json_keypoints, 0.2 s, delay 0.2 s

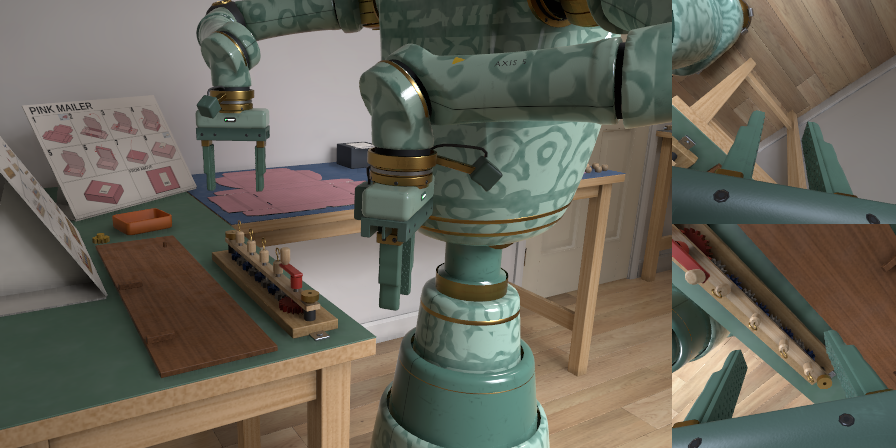R 377 -163 187, 0 0 -100, 87 -50 0, 70. L 349 279 153, 0 -1 -100, 76 65 0, 35. Base. Camera 694 790 403, -45 -85 -28, -88 47 1
{"right": {"points": [377.1, -162.9, 307.3, 338.2, -140.7, 187.2, 415.9, -185.6, 187.3]}, "left": {"points": [348.6, 279.7, 273.4, 369.9, 296.5, 153.3, 328.3, 260.7, 153.5]}, "base": [0.0, 0.0, 0.000]}

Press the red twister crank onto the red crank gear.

{"done": true}
